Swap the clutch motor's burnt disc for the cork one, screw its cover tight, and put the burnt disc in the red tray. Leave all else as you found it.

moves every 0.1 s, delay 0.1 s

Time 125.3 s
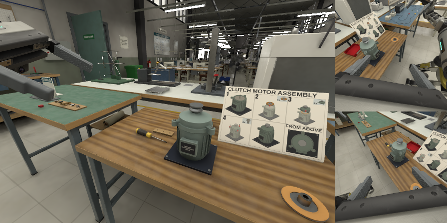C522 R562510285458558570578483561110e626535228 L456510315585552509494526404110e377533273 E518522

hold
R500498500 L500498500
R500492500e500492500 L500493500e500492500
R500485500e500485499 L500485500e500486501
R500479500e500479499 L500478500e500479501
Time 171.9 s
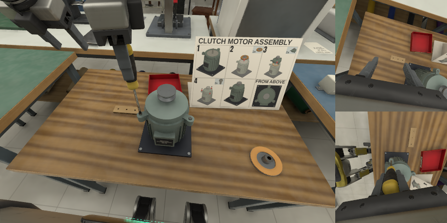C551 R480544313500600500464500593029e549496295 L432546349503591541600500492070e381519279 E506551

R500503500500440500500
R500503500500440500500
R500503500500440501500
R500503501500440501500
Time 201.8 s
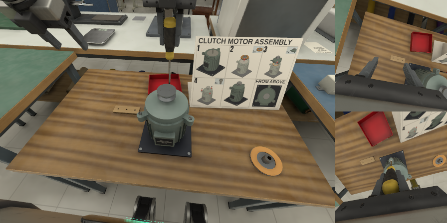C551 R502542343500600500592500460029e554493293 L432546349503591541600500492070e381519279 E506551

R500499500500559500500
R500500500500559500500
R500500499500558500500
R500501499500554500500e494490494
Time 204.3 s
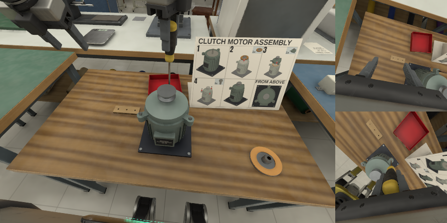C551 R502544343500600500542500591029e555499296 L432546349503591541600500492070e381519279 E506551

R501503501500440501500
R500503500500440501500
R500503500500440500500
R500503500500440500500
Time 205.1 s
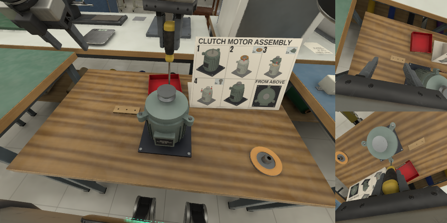C551 R502544343500600500401500515029e556504298 L432546349503591541600500492070e381519279 E506551

R501493500500490500500
R500493500500521500500e498492497
R499496500500546500500
R499499500500557500500
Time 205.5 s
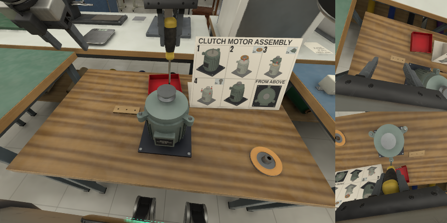C551 R502542343500600500400500509029e556503298 L432546349503591541600500492070e381519279 E506551

R500500500500558500500
R500500500500558500500
R500500500500559500500
R500500500500559500500
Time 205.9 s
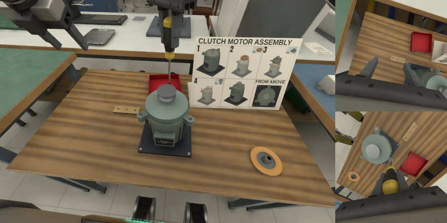C551 R502542343500600500450500587029e555501297 L432546349503591541600500492070e381519279 E506551

R500500501501559500500
R500499500501558500500e499492496
R500499500500558500500
R500499500500559500500
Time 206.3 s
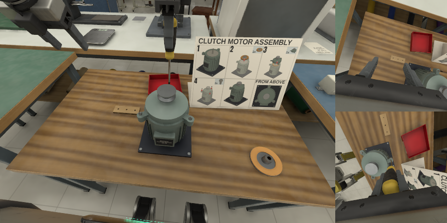C551 R502541343500600500534500594029e555498295 L432546349503591541600500492070e381519279 E506551

R500500500500559500500
R500500500500559500500
R500500500500559500500
R500500500500558500500e498491496
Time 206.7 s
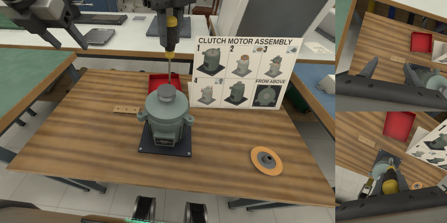C551 R502541343500600500594500534029e554495294 L432546349503591541600500492070e381518279 E506551

R501500500500558500500
R501499500500559500500
R501500500500559500500
R500500500500559500500
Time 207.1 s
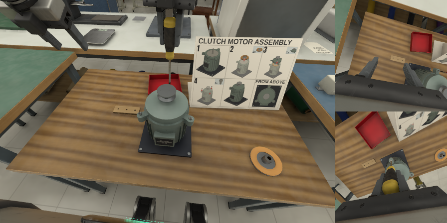C551 R502542343500600500591500460029e554493293 L432546349503591541600500492070e381519279 E506551

R499500500500559500500
R500499500500559500500
R500500500500554500500e494491494
R500505499500534500500
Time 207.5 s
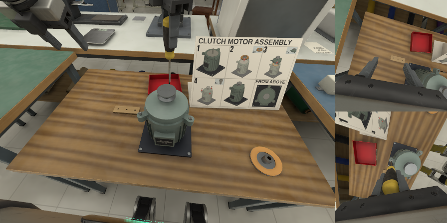C551 R502542343500600500517500402029e552489291 L432546349503591541600500492070e381519279 E506551

R500508499500513500500
R501506500
hold
hold
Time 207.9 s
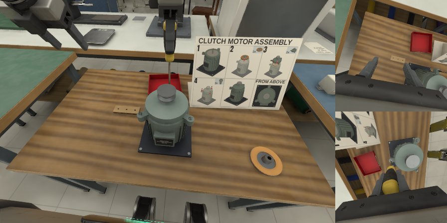C551 R502544343499600500497500400029e552489291 L432546349503591541600500492070e381519279 E506551

R500503501500475499500
R500503501500451499500
R500503501500441500500
R501503501500440500500
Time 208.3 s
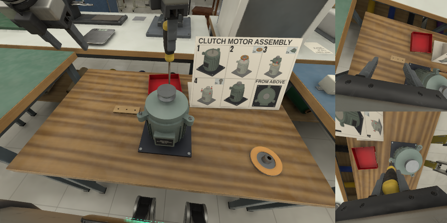C551 R502544343500600500531500405029e553490292 L432546349503591541600500492070e381519279 E506551

R501503500500440500500
R500503500500440500500
R500503501500440500500
R500503501500440500500
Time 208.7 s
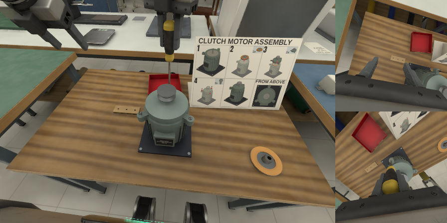C551 R502543343500600500593500462029e554494294 L432546349503591541600500492070e381519279 E506551

R501503501500440500500
R501503501501440500500e503505503
R501503501501440500500
R500503501501440500500
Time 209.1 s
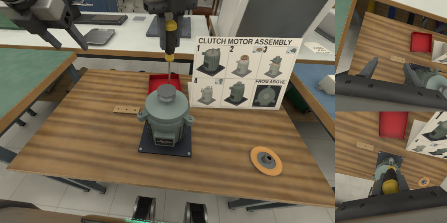C551 R502543343500600499588500547029e555497295 L432546349503591541600500492070e381519279 E506551

R500503501500440500500
R500503501500440500500
R500503501500440500500
R500503501500440500500
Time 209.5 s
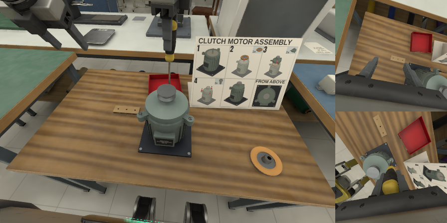C551 R502543343500600500510500599029e556500297 L432546349503591541600500492070e381519279 E506551

R500503500500440500500
R500503500500440501500
R501503501500440501500
R500503501500440500500e501503501
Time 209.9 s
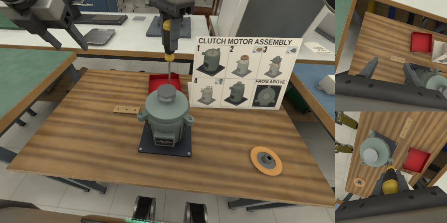C551 R502543343500600500438500579029e556502298 L432546349503591541600500492070e381519279 E506551

R500503500500440500500
R500502500500444500500
R500498500500464500500
R500493501500490500500
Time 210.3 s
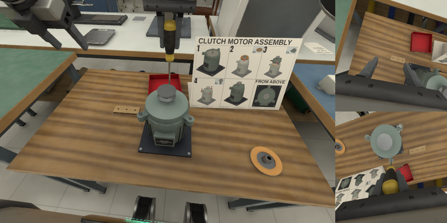C551 R502543343500600500400500499029e556504298 L432546349503591541600500492070e381519279 E506551

R500493500500521500500
R500497500500545500500
R500500500500556500500
R500499500500559500500
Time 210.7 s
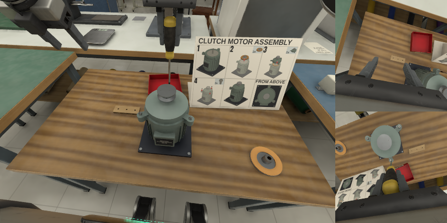C551 R502542343500600500407500538029e556502297 L432546349503591541600500492070e381519279 E506551

R500499500500559500500
R500500500500559500500
R499500500500558500500
R500500500500558500500e499492496
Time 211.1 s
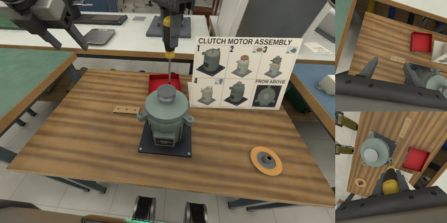C551 R502542343500600500459500591029e556501297 L432546349503591541600500492070e381519279 E506551

R500500500500559500500
R500499500500559500500
R500499500500559500500
R500500500500559500500
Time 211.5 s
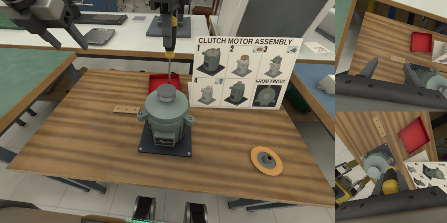C551 R502541343500600500544500590029e555498295 L432546349503591541600500492070e381518279 E506551

R500500500500558500500
R501500501500558499500
R500500500500559500500
R500500500500559500500e498490495
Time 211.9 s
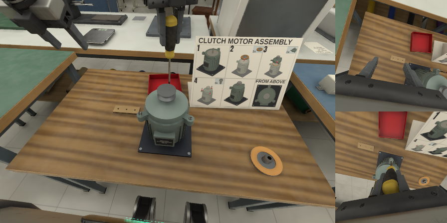C551 R502541343500600500597500525029e554495294 L432546349503591541600500492070e381518279 E506551

R501499500500559500500
R500499500500559499500
R500500500500558499500
R500500500500558500500
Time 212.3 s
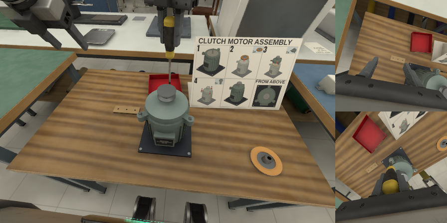C551 R502542343500600500574500433029e553491292 L432546349503591541600500492070e381519279 E506551

R500499499500559500500
R500500499500555500500
R500505500500534500500
R500509500500513500500
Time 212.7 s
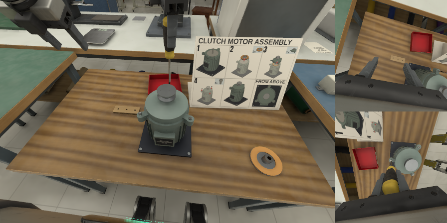C551 R502542343500600500503500400029e552489291 L432546349503591541600500492070e381519279 E506551

R500507500
R501503500
hold
hold
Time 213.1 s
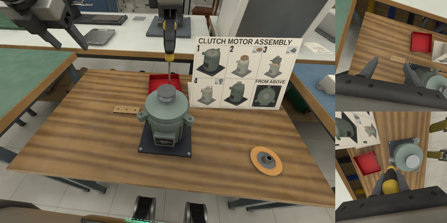C551 R502543343500600500497500400029e552489291 L432546349503591541600500492070e381519279 E506551

R500503501500475500500
R500503501500451500500
R500503501500441500500
R500502501500440500500
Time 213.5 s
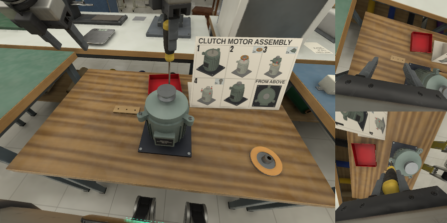C551 R502543343500600500541500409029e553491292 L432546349503591541600500492070e381519279 E506551

R500503500500440500500
R501503500500440500500e503505503
R501503500501440500500
R500503501500440500500
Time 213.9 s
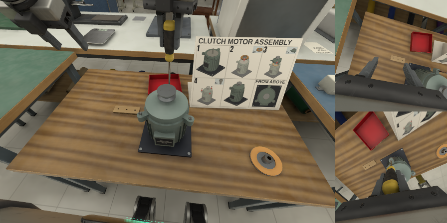C551 R502543343500600500599500484029e555494294 L432546349503591541600500492070e381519279 E506551

R500503501500440500500
R500503501500440500500
R500503501501440500500
R500503501501440500500
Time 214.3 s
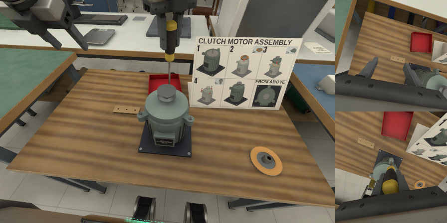C551 R502543343500600499582500557029e555497295 L432546349503591541600500492070e381519279 E506551

R500503501500440500500
R500503501500440500500
R500503501500440500500
R500503501500440501500
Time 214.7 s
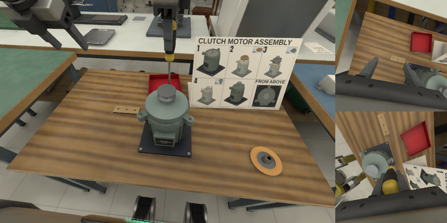C551 R502543343500600500509500600029e556500297 L432546349503591541600500492070e381519279 E506551

R500503501500440501500
R500503500500440501500
R500503500500440500500e502503501
R500503500500440500500
